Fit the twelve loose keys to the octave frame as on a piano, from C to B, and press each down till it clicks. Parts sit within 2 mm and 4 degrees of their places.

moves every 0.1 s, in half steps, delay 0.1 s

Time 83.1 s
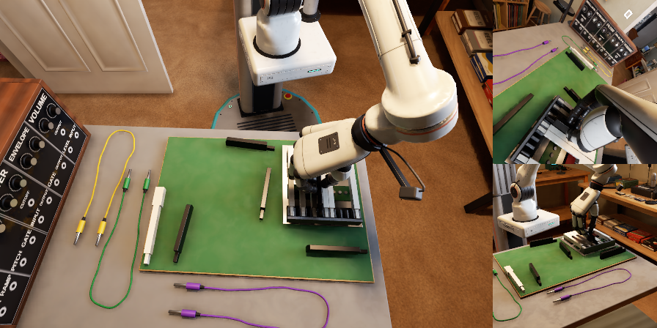C561 R537648320517598510401516504006t521553676i533581678m509581677r486561579l469560572e534554415

R510506502497500520500
R509508506493500519500
R508512508488498516500
R506512510487498511500
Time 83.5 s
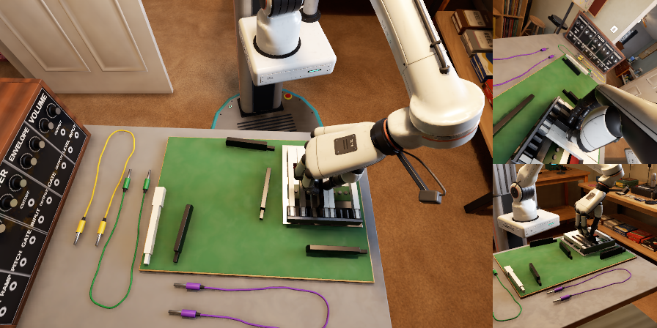C561 R539649319502600508400502504006t521553676i533581678m509581677r486561579l469560572e539556413

R504508507490500506500
hold
R500500502500500500500
hold
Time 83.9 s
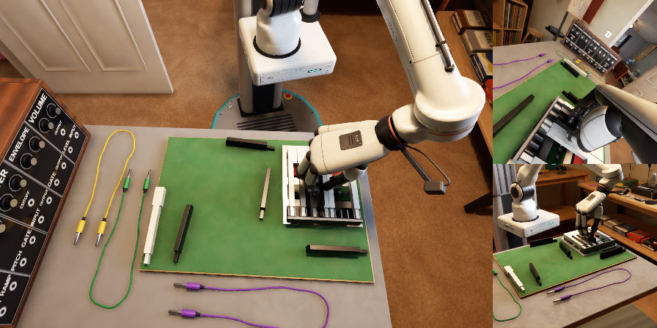C561 R539651320496600501400496503006t521553676i533581678m509581677r486561579l469560572e540555416

R500498502t501510497i499495499m499495498
Rt500504499i500498499m500498499
Rt500499500i500501500m500501500
Rt500499500
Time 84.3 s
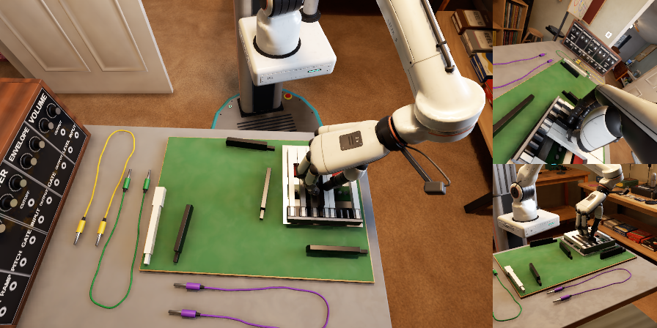C561 R540651320496600501400496503007t521552677i534581678m509581677r486561579l469560572e541555415

Rt500498500i500502500m500502500
Rt500498500i500502500m500502500
Ri500502500m500502500
Ri500501500
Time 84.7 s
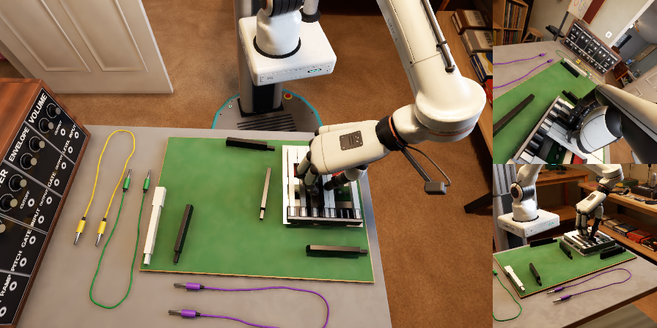C561 R540651320496600501400496503012t521550677i534584678m509583678r486561579l469560572e541555415

hold
R498492501i500499500
R500484502t500499500i500499500r500498505l501497503
R501476502499502496500i500501500m500501500l500498504
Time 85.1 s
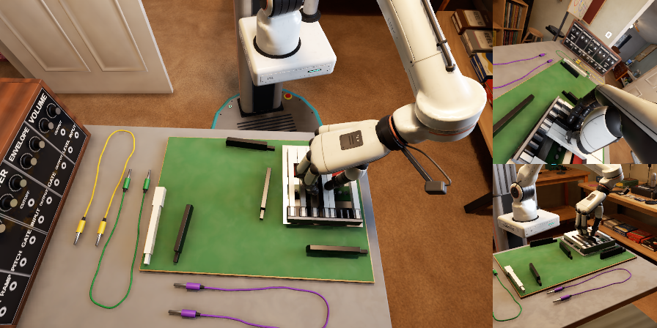C561 R540651320496600501400496503013t521550677i534584678m509584678r486561579l469560572e540555416

R506476501498504489500t500498500i500501500r500497510l501497508
R510482500499506479500r500499506l500499505
R516494502499508471500r500500505
R510502502499506479500r500500503l501500502
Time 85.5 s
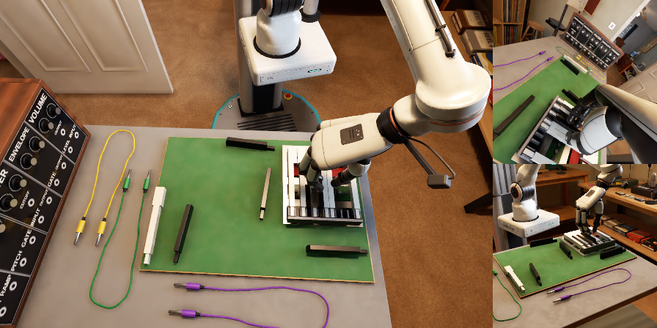C561 R542647320507600500400507507016t521548677i534585678m509585678r486558589l469556580e539553417

R501506502r500500503l501500502
R495510503r500500503l501500502
R491516504r500499502l500500502
R489518503i500502501l500500502
